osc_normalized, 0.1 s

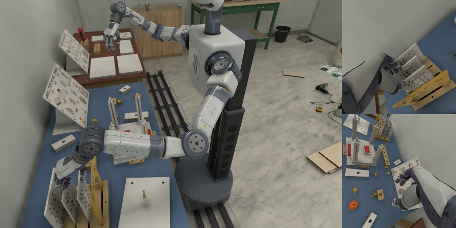R 499 -380 388, 0 1 -100, 64 77 0, 42, tips 15 18 124, 24 75 126, 6 75 125, -10 40 66, -22 40 59. L 704 412 237, 3 0 -100, -99 11 -3, 32, tips 15 -24 124, 21 -70 126, 4 -70 125, -12 -71 122, -27 -73 109. Base. Camera 476 942 895, -18 -76 -63, -97 24 -1

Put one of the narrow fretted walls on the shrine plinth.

[0.000, 0.000, 0.000, 0.000, 0.000, 0.000, 0.12, 0.000, 0.000, 0.000, 0.000, 0.000, 0.000, 0.000, 0.000, 0.000, 0.000, 0.000, 0.000, 0.000, 0.000, 0.000, 0.001, -0.005, -0.013, 0.000, 0.000, 0.000, 0.45, 0.001, -0.035, 0.001, 0.000, 0.032, 0.000, 0.000, 0.033, -0.002, 0.000, 0.031, 0.000, 0.000, 0.029, -0.002, 0.000, 0.000, 0.000]
